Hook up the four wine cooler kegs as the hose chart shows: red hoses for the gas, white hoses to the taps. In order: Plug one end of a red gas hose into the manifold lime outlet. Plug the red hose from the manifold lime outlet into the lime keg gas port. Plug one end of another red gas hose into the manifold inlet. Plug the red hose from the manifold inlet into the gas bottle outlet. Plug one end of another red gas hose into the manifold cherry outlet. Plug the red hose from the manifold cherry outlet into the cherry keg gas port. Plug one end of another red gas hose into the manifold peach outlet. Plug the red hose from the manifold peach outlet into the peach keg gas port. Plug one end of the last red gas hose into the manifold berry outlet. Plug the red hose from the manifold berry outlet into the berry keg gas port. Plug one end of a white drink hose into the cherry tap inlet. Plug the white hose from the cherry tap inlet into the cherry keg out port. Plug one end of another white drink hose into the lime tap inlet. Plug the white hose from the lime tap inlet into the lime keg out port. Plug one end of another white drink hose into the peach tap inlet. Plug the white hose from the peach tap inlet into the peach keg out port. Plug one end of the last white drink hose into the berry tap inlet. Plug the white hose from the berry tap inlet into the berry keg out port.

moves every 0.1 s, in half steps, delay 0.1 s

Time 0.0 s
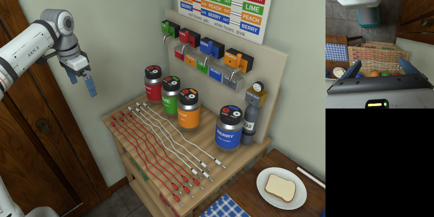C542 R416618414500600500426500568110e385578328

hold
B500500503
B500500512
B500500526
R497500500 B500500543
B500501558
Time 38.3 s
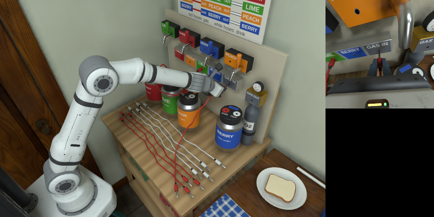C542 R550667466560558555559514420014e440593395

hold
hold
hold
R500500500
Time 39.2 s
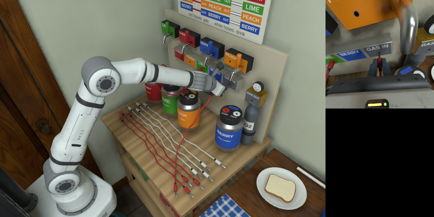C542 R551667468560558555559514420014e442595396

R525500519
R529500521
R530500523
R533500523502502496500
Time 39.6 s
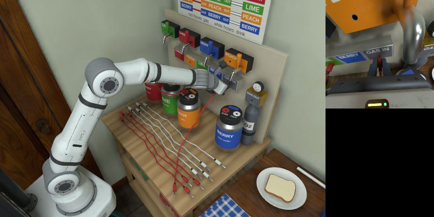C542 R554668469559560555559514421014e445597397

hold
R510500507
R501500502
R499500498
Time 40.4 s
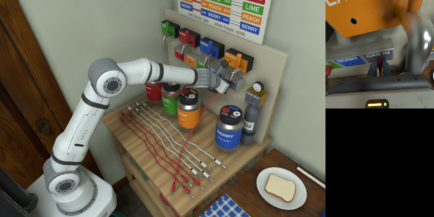C542 R556668471560558555559514420014e445598398

hold
hold
R500498500
R495494496
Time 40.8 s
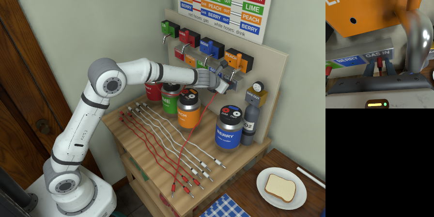C542 R556668471561558554558514420030e445597398

R477476483
R456454468
R438430455
R430420448496496498500
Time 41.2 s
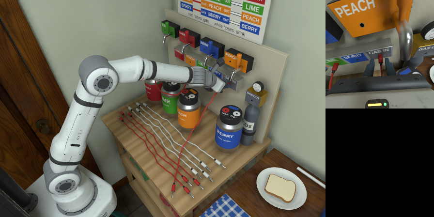C542 R548659465561558554558514420030e436590393

R434420450483480488500
R438426455466464475496
R436434449449448466500
R428442439437438460500
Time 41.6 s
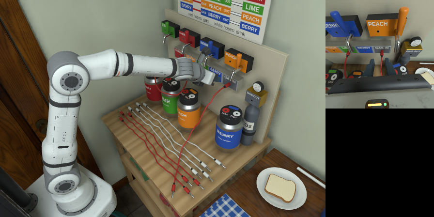C542 R536645456559559555572493431029e424583385

R421460427431432459500
R420480418428430462500
R418500412425430467500
R417512407424430473500
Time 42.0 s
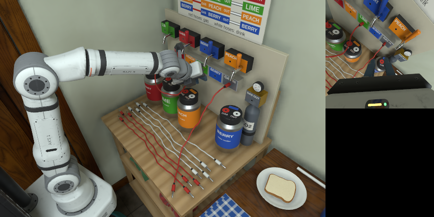C542 R519638441552570550584448485026e408577376

R417520405423428478500
R420528405424426483500
R425544409426424491500
R432560414424424500500
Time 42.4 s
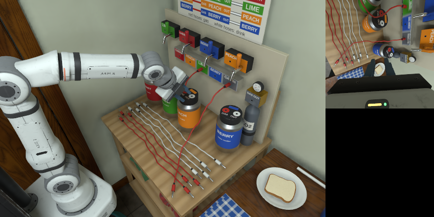C542 R502643421543584532564447555026e394575370

R442576424427422510500
R452588434430420521500
R463596445433420528500
R473596455435420534500
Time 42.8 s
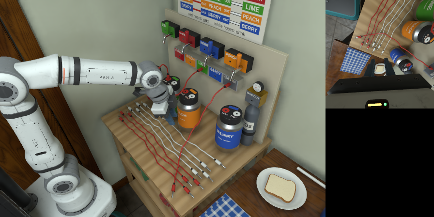C542 R491659406524597505521490597026e393575369

R482596463440420541500
R487594470444420545500
R492592473448422550500
R493588475449422552500
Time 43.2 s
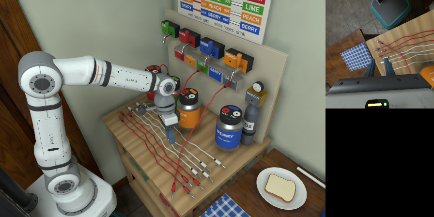C542 R487681398499594467454529584026e416580381

R495586476452424556500
R495584476452428559500
R497580477455432562500
R500578480458438560500
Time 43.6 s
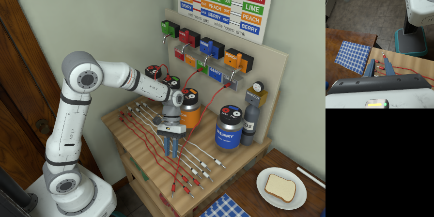C542 R486697394490577437413523543026e431587392

R499580483468454547500
R499586486480472530500
R500590490491488514500
R499590496
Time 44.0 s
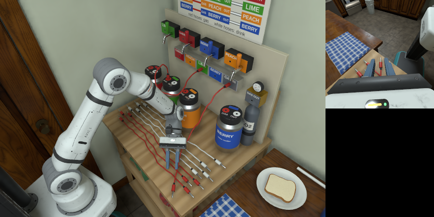C542 R486714390490559420401500513026e446602406

R500578500
R500558500
R499532498
hold
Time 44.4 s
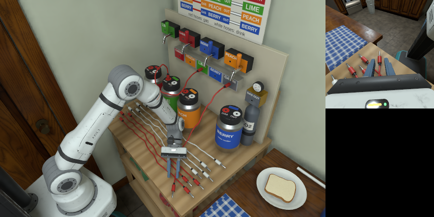C542 R486729390490559420401499512026e455613412

hold
hold
hold
R499502498
R499510486499502498500
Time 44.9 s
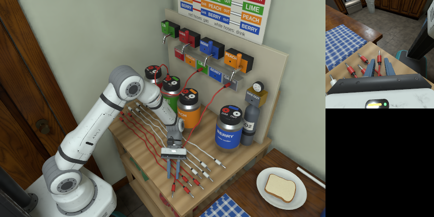C542 R486729390490559420401500512026e455613412

R498518471497504500500
R496524465497506500500
R496526468498506501500
R497530480498504501500
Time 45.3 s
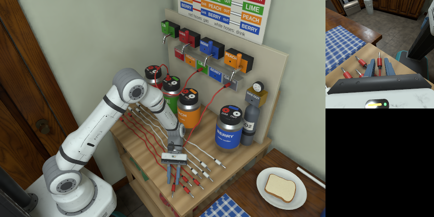C542 R486733384487558419401500516026e458616411

R498528491
R499518498
hold
hold
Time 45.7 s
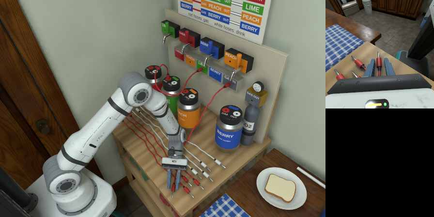C542 R485738383486557419401500517026e461620411

R500500500500500500474
hold
hold
hold
hold
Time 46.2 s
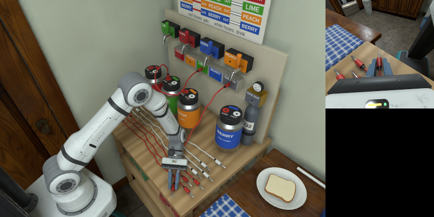C542 R485738383486557419401500517016e461620411

hold
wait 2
R500464500
R499428498500498500500
R492394493504492505500
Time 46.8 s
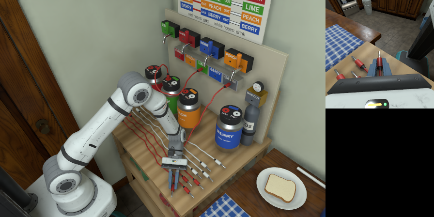C542 R486733383486557419401500516014e458614409

R489380488506484508500
R504368489509478508500
R522364493511474504500
R546368498513472500500
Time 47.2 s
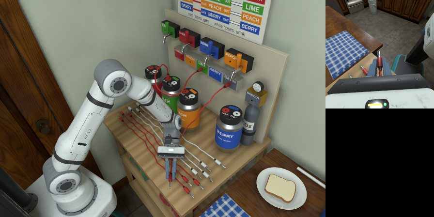C542 R485712381492561421400495506014e445599401

R562372503513474497500
R574376509510474497500
R580378509506474495500
R584380514504472495500
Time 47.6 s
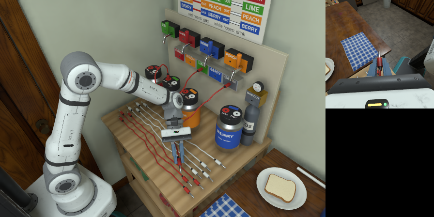C542 R496685381507568427401496486014e430586390

R586384520502470493500
R588400526496460491500
R584416531485448487500
R579432538471428479500
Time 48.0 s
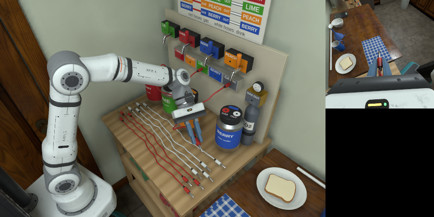C542 R514661385526568432407500464014e424583386

R575446546463410475500
R572456555457400477500
R573466565455398484500
R571480577451398492500
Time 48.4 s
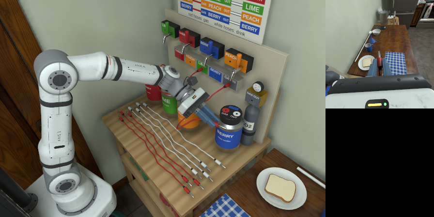C542 R530648394572545447442497419014e417580383

R566492580449400499500
R559510581442404506500
R555530579438410512500
R547552572441422515500
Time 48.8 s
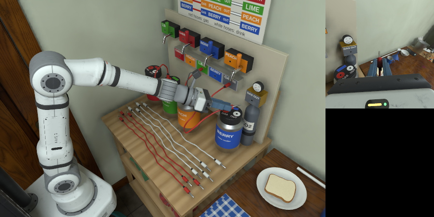C542 R545645409595532493506463407014e417580380

R540568562451440515500
R541586560470466510500
R545594562489486506500
R548574556
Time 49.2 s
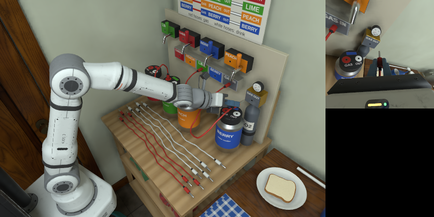C542 R556660425588543520545437437014e433587385

R543540543
R524514522
R509506508
hold
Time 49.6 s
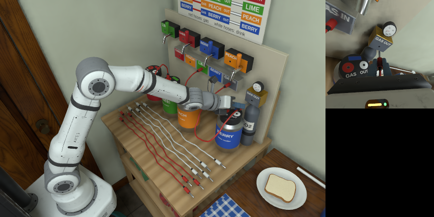C542 R563667432588543521546437437014e440591389

hold
R499500498
R500500500
R509500506500498500500
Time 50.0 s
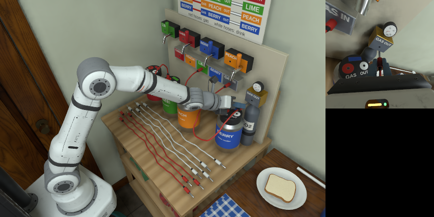C542 R563667432588543521546437437014e440592389

R520500510
R520500510500498500500
R514498509
R512498509
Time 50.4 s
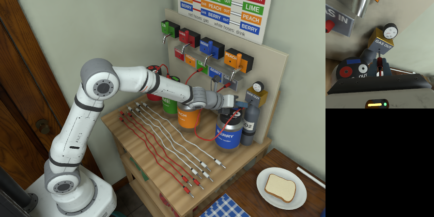C542 R567668434587543522547437438014e443594390

R513498510
R508500507
hold
hold
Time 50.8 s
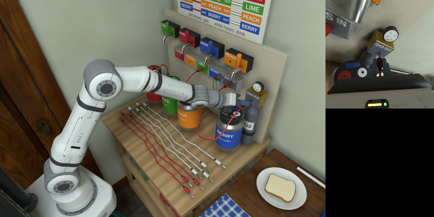C542 R569667436588543523547437438014e444595391

hold
R509500506
R517500512
R523500517
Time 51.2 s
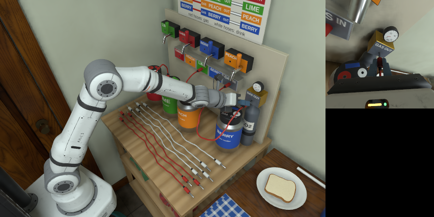C542 R569667436588543523547437438014e445595391

R529500521
R527500522500498497500
R532500526
R535500526
